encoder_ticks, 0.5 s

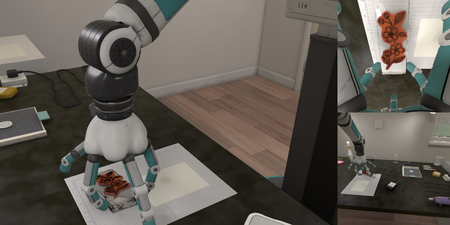R joints -5 75 49 2 55 -117, 771 73 51, 1 3 -100, -52 85 2, 158, tips 0 -118 127, 109 -36 131, 22 29 149, -67 92 131, -34 -12 148. Torso joints 716. Camera 958 495 428, -50 -74 -44, -83 56 0
1989,2901,2603,2072,2676,712,158,0,-118,127,109,-36,131,22,29,149,-67,92,131,-34,-12,148,716

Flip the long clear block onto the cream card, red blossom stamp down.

1986,2831,2630,1929,2753,790,158,0,-118,127,111,-36,129,18,26,148,-68,94,130,-30,-9,147,716
